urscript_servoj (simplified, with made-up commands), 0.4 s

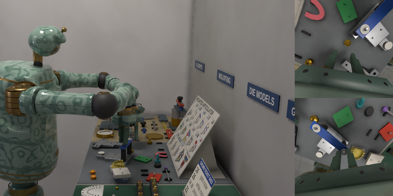R joints 100 21 -92 103 -124 108 8, 448 -47 961, 0 -1 -100, 63 -78 0, 19. L joints 95 40 -95 106 -118 87 -35, 485 131 919, 5 -19 -98, -97 -25 0, 40. Torso joints 295. Base. Camera 441 -1476 1426, 7 98 -19, 100 -7 3
right: servoj([1.7386, 0.3648, -1.5987, 1.7925, -2.1675, 1.8870, 0.1442])
right: rq_move(210)
left: servoj([1.6653, 0.7008, -1.6517, 1.8525, -2.0583, 1.5131, -0.6094])
left: rq_move(162)
set_torso([0.295])
set_base([0.000, 0.000, 0.0000])

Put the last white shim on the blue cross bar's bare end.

right: servoj([1.7189, 0.3640, -1.6082, 1.7921, -2.1806, 1.8699, 0.1542])
right: rq_move(222)
set_base([0.000, 0.000, -0.0001])
